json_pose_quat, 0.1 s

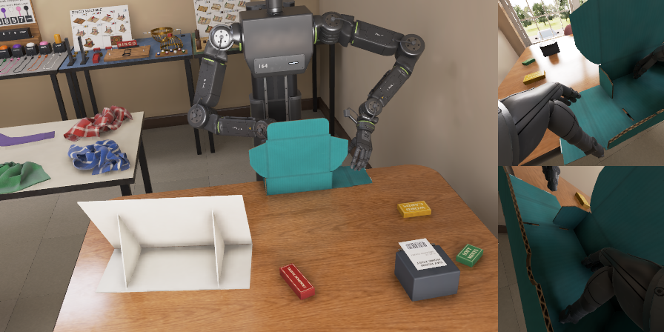R 446 -20 763, 3 1 -100, 83 55 3, 81, tips 12 -10 102, 17 89 104, 3 91 105, -11 90 102, -23 87 86. L 415 204 800, -2 -48 -88, -100 1 2, 81, tips 13 11 103, 18 -89 104, 3 -90 105, -11 -90 102, -24 -88 86. Base. Camera 1999 -221 1666, -88 3 -47, 8 99 -8
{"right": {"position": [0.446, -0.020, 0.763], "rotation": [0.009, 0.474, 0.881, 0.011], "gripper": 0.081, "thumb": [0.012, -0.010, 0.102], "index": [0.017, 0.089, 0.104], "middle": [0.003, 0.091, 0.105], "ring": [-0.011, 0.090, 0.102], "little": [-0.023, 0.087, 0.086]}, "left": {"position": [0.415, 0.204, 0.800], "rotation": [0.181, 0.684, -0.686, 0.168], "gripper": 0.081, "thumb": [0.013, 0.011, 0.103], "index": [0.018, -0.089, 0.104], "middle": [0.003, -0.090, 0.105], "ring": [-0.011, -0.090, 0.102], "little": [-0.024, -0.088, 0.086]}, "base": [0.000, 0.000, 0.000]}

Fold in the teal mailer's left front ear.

{"right": {"position": [0.446, -0.021, 0.753], "rotation": [0.002, 0.474, 0.880, 0.000], "gripper": 0.073, "thumb": [0.014, -0.006, 0.104], "middle": [0.003, 0.090, 0.107]}, "left": {"position": [0.393, 0.178, 0.798], "rotation": [0.169, 0.684, -0.689, 0.168], "index": [0.018, -0.089, 0.105]}}
